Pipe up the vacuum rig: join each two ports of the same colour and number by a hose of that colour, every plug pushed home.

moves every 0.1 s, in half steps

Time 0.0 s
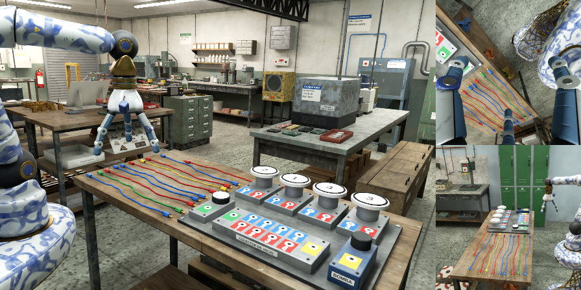C516 R441557451500600500404500529142t500418647i571541647m429541647e367492418

hold
R500498500t500506500i495497500m505497500
R500496500t500512500i490494500m510494500
R500494500t500511500i490494500m510494500
Rt500509499i491495499m509495499
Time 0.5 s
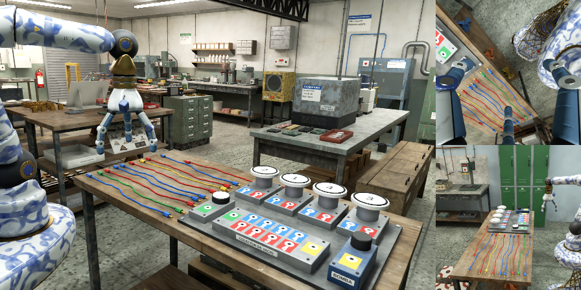C516 R441556451500600500404500529126t500429647i562535647m438535647e367492418

Rt500506500i491495500m509495500
Rt500505500i490495500m510495500
Rt500506500i490494500m510494500
R500498500t500507500i490494500m510494500
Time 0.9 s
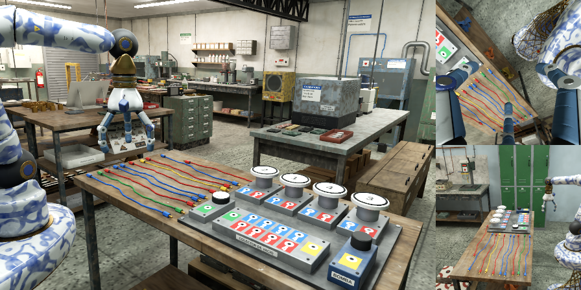C516 R441556451500600500404500529104t500436647i550529647m450529647e367492418

R500486500t500508500i490494500m510494500e500486500
R500470500t500508500i490494500m510494500e500468500
R500456500t500508500i490494500m510494500e500456500
R500452500t500508500i490494500m510494500e500456500
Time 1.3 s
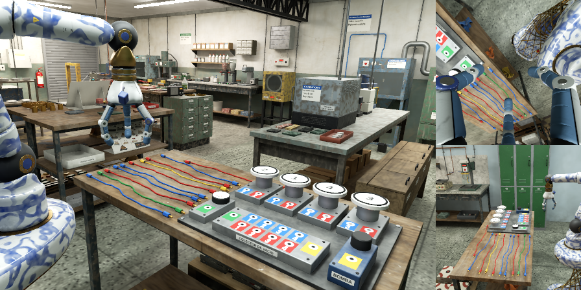C516 R441550451500600500404500529080t500446647i539522647m461522647e367486418

R500454500t500508500i489494500m511494500e500458500
R500464500t500510500i489494500m511494500e500458500
R500482500t500512500i495497500m505497500e500474500
Rt500512500i495497500m505497500
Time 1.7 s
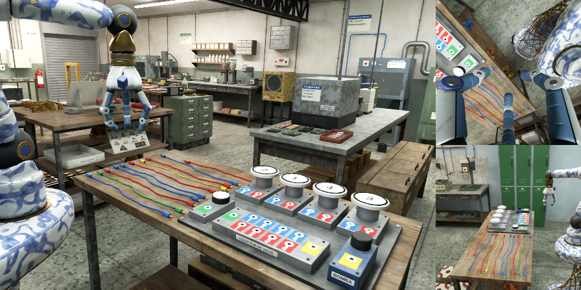C516 R441543451500600500404500529054t500458647i527516647m473516647e367478417

Rt500512500
Rt500503499i495497498m505497498
Rt500513496i482489492m518489492
Rt500504500i500499500m500499500
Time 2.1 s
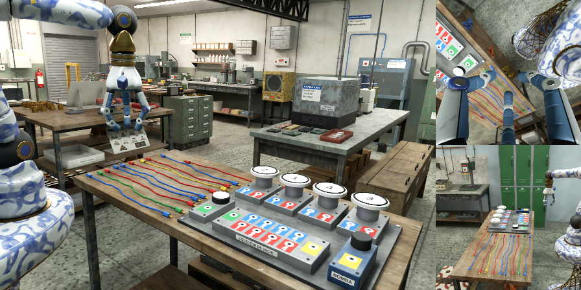C516 R441543451500600500404500529036t500469646i520512645m480512645e367479417

Rt500508498i493496497m507496497 B501497497
Rt500498502i509505504m491505504 B502489492
B503480485
B504471478
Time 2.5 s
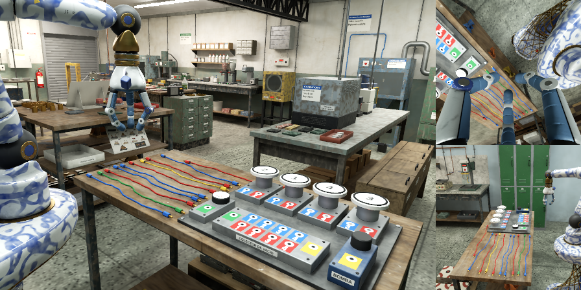C516 R445543449500600500405500531035t500473646i521512646m479512646e371479417

B506463471
Ri501501500m499501500 B507456466
R504500501 B507450461
B507446458
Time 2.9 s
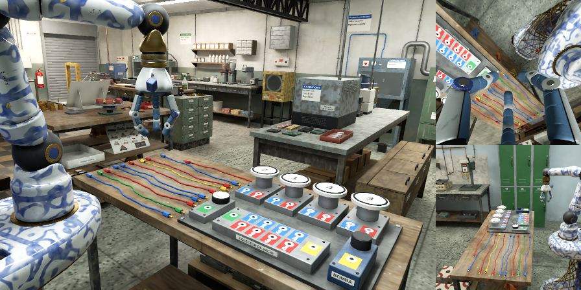C516 R465543438500600500408500540040t500472647i524514647m476514647e387478413

B508442455
B508441455
B508441455
B508443456
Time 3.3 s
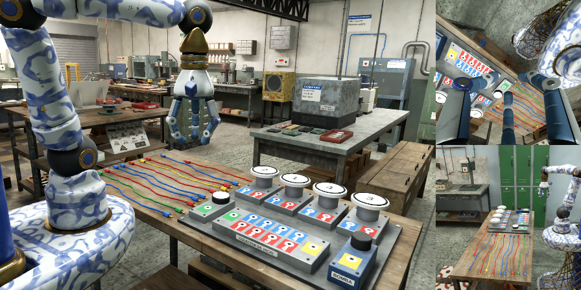C516 R490543420500600500415500552040t500472647i524514647m476514647e409478406

B507447458
B507452462
B506457467
B505464472
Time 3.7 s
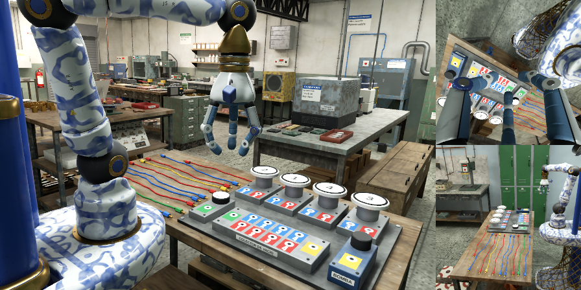C516 R508543402500600500421500561040t500472647i524514647m476514647e427478397

B504472478
B503481485
B502490493
hold
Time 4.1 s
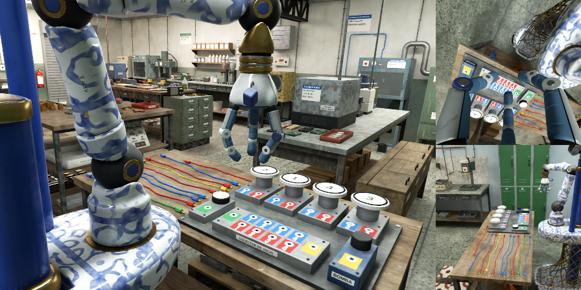C516 R516543394500600500424500565040t500472647i524514647m476514647e434478393

hold
hold
hold
hold
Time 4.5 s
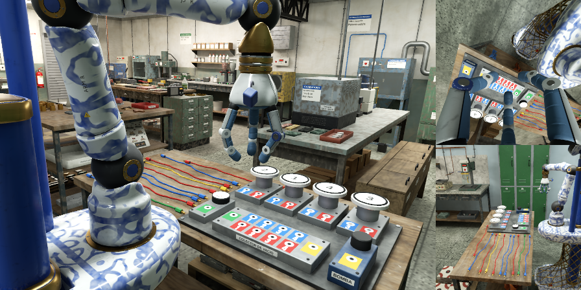C516 R516543394500600500424500565040t500472647i524514647m476514647e434478393

hold
hold
R507498507498500500500
R520492524494502497500
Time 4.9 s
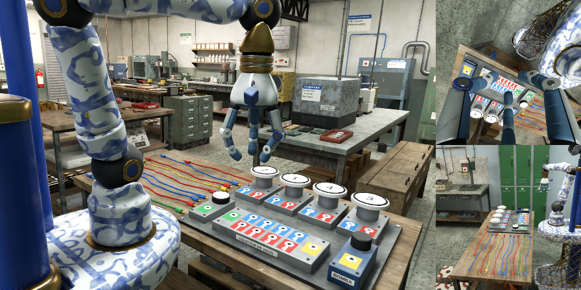C516 R517543395500600499424501565040t500472647i524514647m476514647e435478393

R541484549489502494500
R558480578486502490500
R571484611482502487500
R576492644483502483500
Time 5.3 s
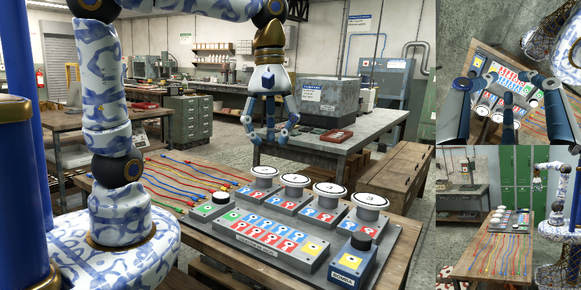C516 R530539413508599487426514565040t500472647i524514647m476514647e443475404

R576506681485500481500
R565526709489496482500
R548554737492494485500e568516629
R521582753500492488500
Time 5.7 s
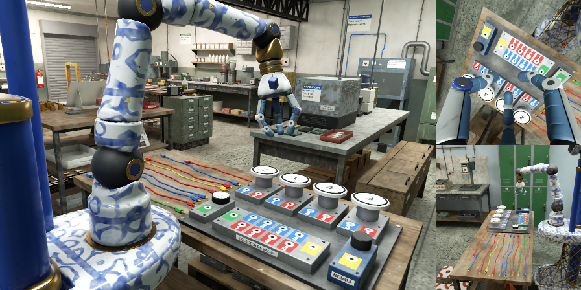C516 R542547459519596479427528562040t500472647i524514647m476514647e458476429

R489606756505492493500
R454624746511492498500e543554623
R426636727514494502500e536562611
R409638698515498509500e528564600
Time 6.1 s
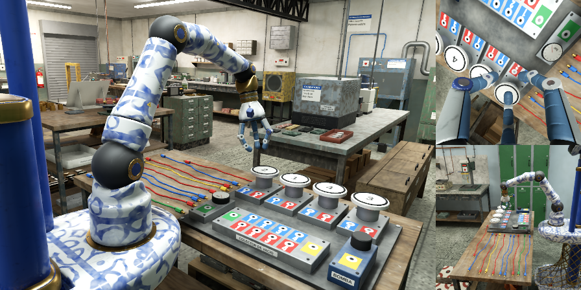C516 R532573508520597485424525560040t500472647i524514647m476514647e468487456

R398630666514500512500e520562586
R397614631512502514500e513558569
R411592597510502512500e508548552
R430566566508502511500
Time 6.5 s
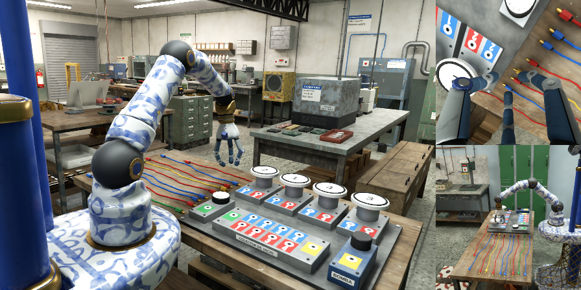C516 R512595534511599490423515562040t500472647i524514647m476514647e471500472

R457538538507502507500
R482516513
R496504501
hold
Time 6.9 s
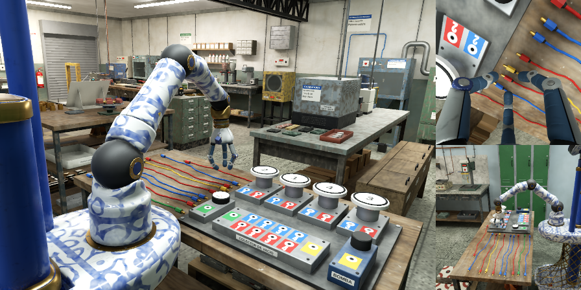C516 R508599537509599493423512563040t500472647i524514647m476514647e471503475

hold
R499488506t500502500i498499500m502499500
R498486510t500505500i496497500m505497500
R499520506502498500500t500505500i496497500
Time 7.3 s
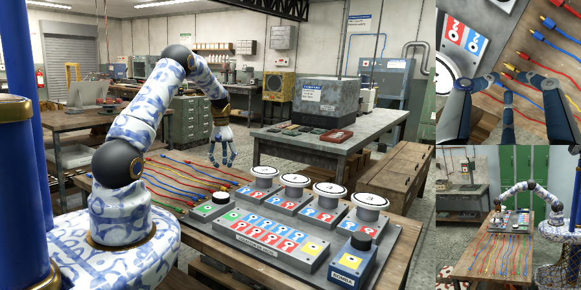C516 R508598539509599493423512563034t500475647i522512647m478512647e471503475

R500560500504496501500t500504499i495497498m505497498
R501578494502498500500t500514494i482490491m517490491
R502574490500502502500t500504499i495497498m505497498
R501556492t500508497i490494496m511494496
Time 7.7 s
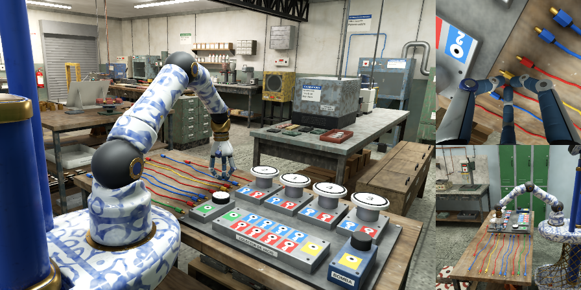C516 R508613537508599493423510563012t500484644i511506642m489506642e473508478

R503534496500502500500t500493503i509505505m491505505
R500516498i508505504
hold
hold
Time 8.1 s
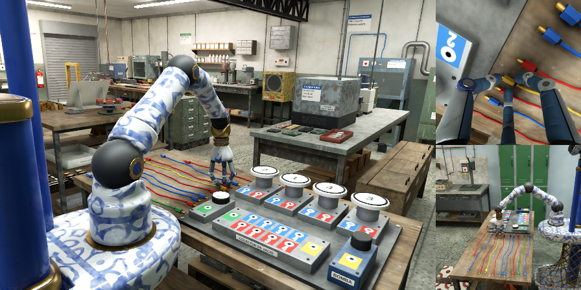C516 R509616537508599493423511563027t500478646i519511646m481511647e474510480

hold
R501504504
R505508509498498500500
R504512511
R505516509500498500500
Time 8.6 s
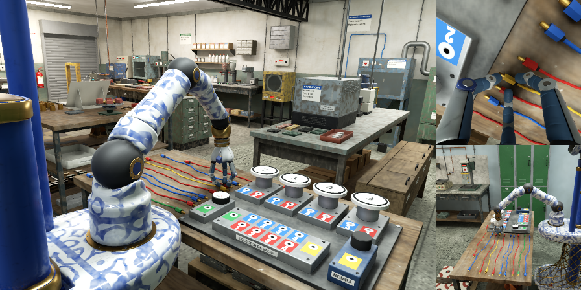C516 R509618539508599493423511562028t500478646i519511646m481511647e474512481

R503518507500498498500
R502518502
R500516500
R500512500
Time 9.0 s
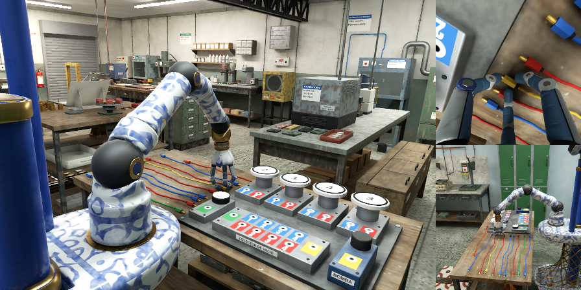C516 R510621539509599493422512562028t500478646i519511646m482511646e475514483

R500510500
R500508500
R500506500
Rt500500501
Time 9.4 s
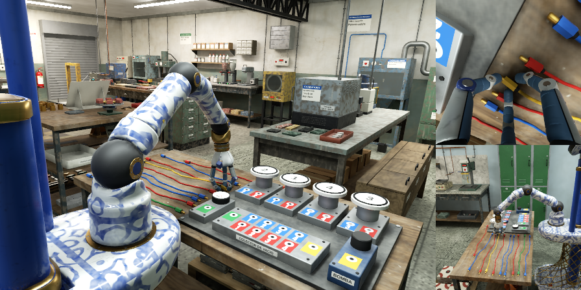C516 R510622539510599493422512562028t500478646i519511646m482511646e475515483

Rm498501501
hold
Rm499500501
R500504500i496498500m504498500
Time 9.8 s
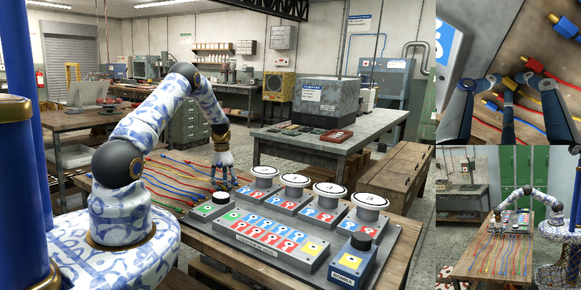C516 R510622539510599493422512562027t500478647i519511646m482511647e475515483

hold
Ri496498500m505497500
Ri496498500m504497500
Ri498499500m504497500
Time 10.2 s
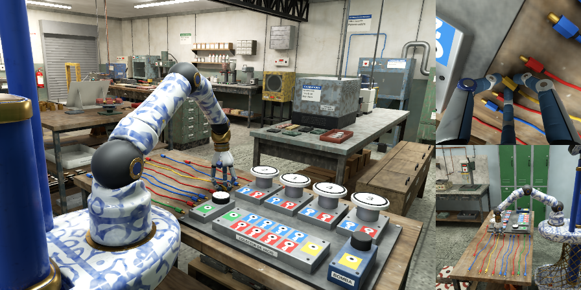C516 R510622540510599493422512562021t500478647i516509647m486508647e475515483

Ri500500499m503498500
Rt500504499i496497498m504498498
Ri495497497
R498502500493500493500i494497498m504498497
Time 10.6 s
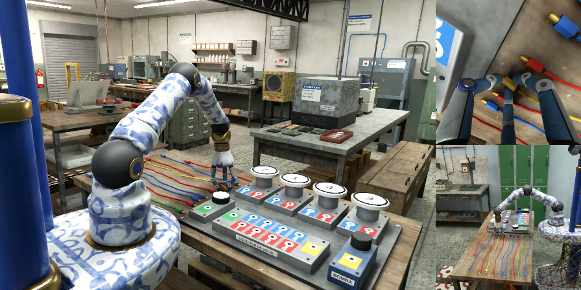C516 R510622539510599492422513562020t500479647i515509646m487508647e475515483

R496502501483500481500m504498498
R493500505475500468500i496497499
R493500505468500458500t500503499
R491500505463500453500i496498498
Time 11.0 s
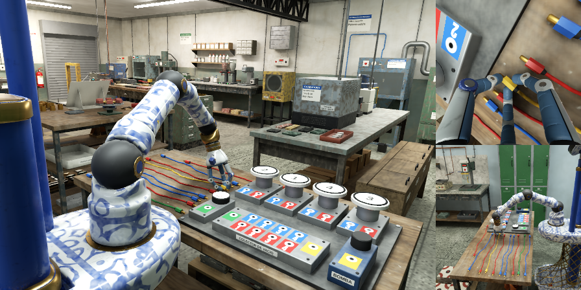C516 R509622540533591474429542556018t500480646i515507646m487507646e464521490

R491500505461500451500i496499498m505499498
R493500505465498454500
R493502505470498461500
R495502503480500472500
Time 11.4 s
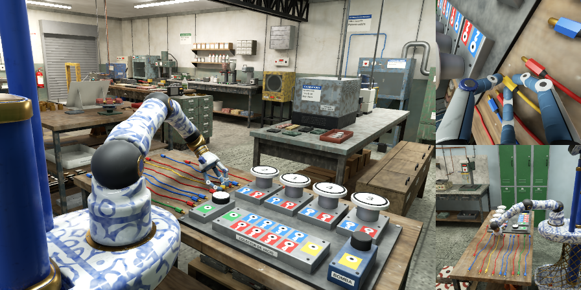C516 R508621540557569455445572542018t500480646i515508646m487507646e452538499

R498500502490500486500
hold
Ri495499498
hold
R500498500t500504498i491497497m509497496
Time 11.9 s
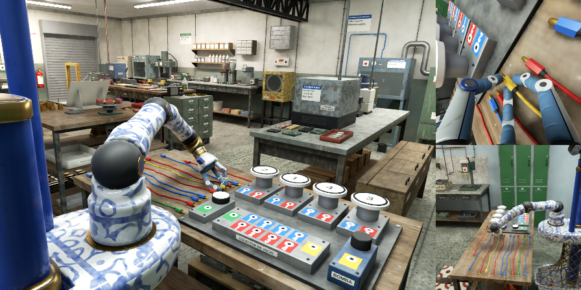C516 R508621540559566454448575541017t500481646i514508646m488507646e451542500

R500496498t500508496i487495494m513495493
R500490500i486495494m514494493
R500482500t500505498i486495493m514495493
R500478500
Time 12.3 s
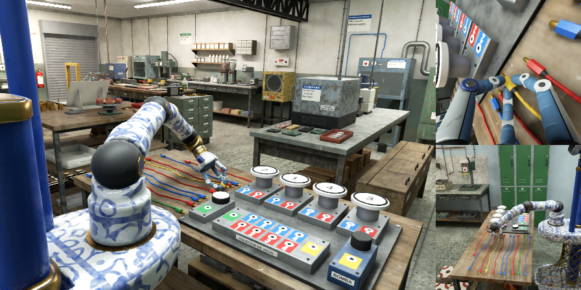C516 R508619540559566454448575541012t500485644i513507646m488505646e451541500

R500474500
R500480500i486496493m514496493
hold
Rt500503499m515497492
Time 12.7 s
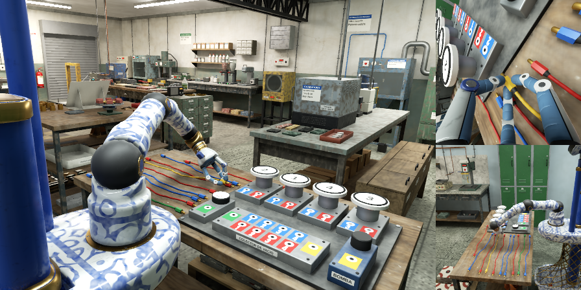C516 R508615540559566454448575541012t500485644i513507646m489505646e451539499

hold
Ri485496493
R502492498t500508496i480493488m520494488
R502484498i479493488m521493487
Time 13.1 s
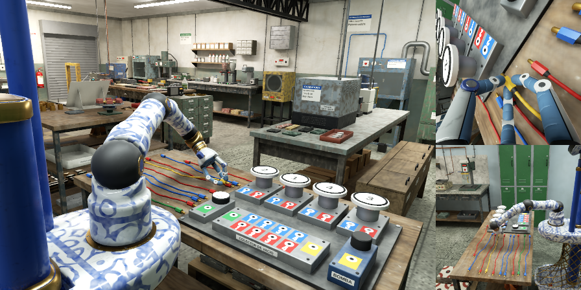C516 R508615540559566454448575541012t500486644i513507646m489506645e451538499

R502466498502502502500t500508496i478493487m522493487
R503446496505502507500
R505422493510504512500
R510402489515506519500i478493487
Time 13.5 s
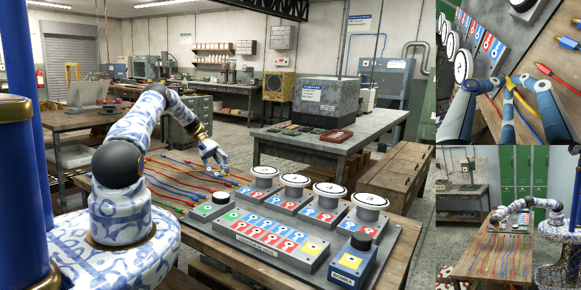C516 R509605540555570456445571544011t500486644i513507645m489506645e452529496

R512390488520508526500t500508496i476492485m524493485
R515388484525510531500t500510495i474490483m526491483
R517388481529512533500t500512494i472489480m528490480
R519394481531514533500t500512493i470488479m530489478
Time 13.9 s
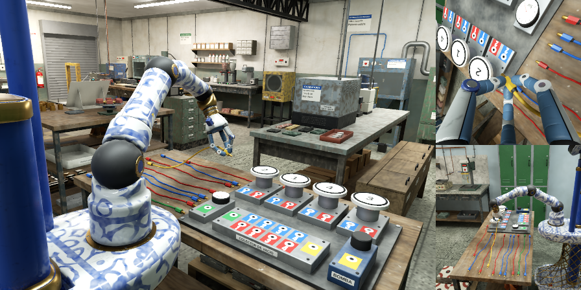C516 R511582537537587467436549559010t500487644i512507645m489506645e459509484

R519400481533514536500t500512494
R520404479535514536500
R518408479535514534500t500511494
R518410479537514532500i470489479
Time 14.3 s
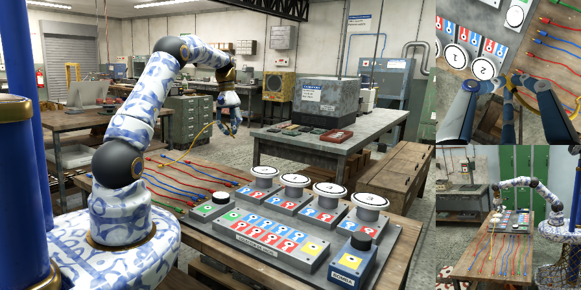C516 R514562533511599488435517574010t500487643i512507645m490506645e468497470

R518414477539516533500
R518418475539516533500i470489478
R519420473540516531500m531489477
R519422471542518529500t500510495
